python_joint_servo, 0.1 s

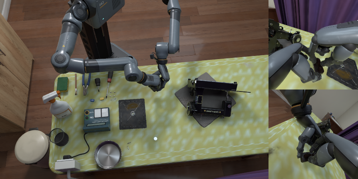R joints 51 75 -57 112 75 -40 8, 613 -189 860, 11 5 -99, 73 68 11, 4, tips 17 32 124, 25 60 125, 6 44 75, -13 40 67. L joints 77 29 -80 70 -105 27 -107, 616 -174 836, -11 -67 -73, -99 9 7, 32, tips 18 -11 124, 26 -74 125, 6 -45 63, -14 -43 56. Torso joints 551. Camera 894 -682 1994, -28 32 -90, 77 64 -1
right.servo_j([0.892, 1.309, -0.996, 1.962, 1.313, -0.705, 0.137])
right.gripper.move(0.004)
right.move_thumb(0.017, 0.032, 0.124)
right.move_index(0.025, 0.060, 0.125)
right.move_middle(0.006, 0.044, 0.075)
right.move_ring(-0.013, 0.040, 0.067)
left.servo_j([1.338, 0.513, -1.397, 1.219, -1.839, 0.471, -1.859])
left.gripper.move(0.032)
left.move_thumb(0.018, -0.011, 0.124)
left.move_index(0.026, -0.074, 0.125)
left.move_middle(0.006, -0.045, 0.063)
left.move_ring(-0.014, -0.043, 0.056)
torso.move(0.551)

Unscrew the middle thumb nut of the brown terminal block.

right.servo_j([0.884, 1.303, -1.001, 1.957, 1.301, -0.697, 0.138])
right.move_index(0.024, 0.061, 0.125)
left.gripper.move(0.017)
left.move_thumb(0.023, -0.044, 0.117)
left.move_index(0.023, -0.043, 0.115)
left.move_ring(-0.013, -0.043, 0.056)
